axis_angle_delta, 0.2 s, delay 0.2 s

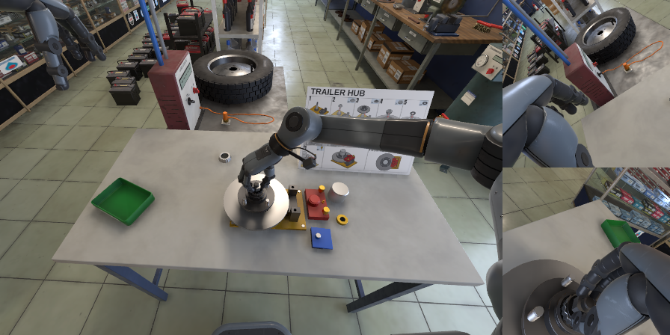R 490 -34 987, 0 0 -100, -15 99 0, 18, tips 17 31 123, 25 64 124, 6 66 125, -13 40 64. L 529 297 1316, 0 0 -100, -100 0 0, 96, tips 17 13 122, 29 -106 123, 6 -107 125, -18 -107 121. Head -2 49. Camera 128 -3 1480, 66 -2 -75, -4 -100 0

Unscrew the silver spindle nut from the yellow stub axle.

right position: 0.3 0.0 -0.1; rotation: 0.00 -0.01 1.00 48.2; gripper: 0.3; thumb: 0.2 2.3 -0.9; index: -0.1 -1.2 -0.4; middle: 0.0 -1.4 -0.6; ring: 0.0 0.0 -0.5
left position: 0.1 0.0 0.0
